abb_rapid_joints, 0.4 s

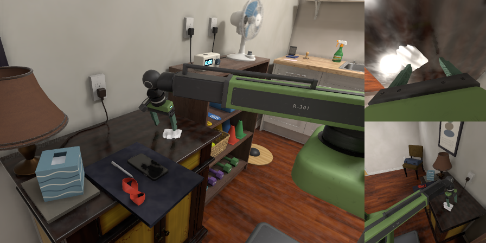R joints -21 159 -22 -94 98, 702 150 878, 8 -37 -92, 98 21 0, 86. Torso joints 615. Camera 57 806 1358, 57 -69 -45, -75 -66 4
MoveAbsJ [-21.2,158.6,-22.2,-93.7,98.5], vmax, fine, tool0;
g_MoveTo 86.0;
Set_torso [614.7];

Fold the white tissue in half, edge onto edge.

MoveAbsJ [-22.8,105.2,-23.3,-87.1,83.5], vmax, fine, tool0;
g_MoveTo 103.3;
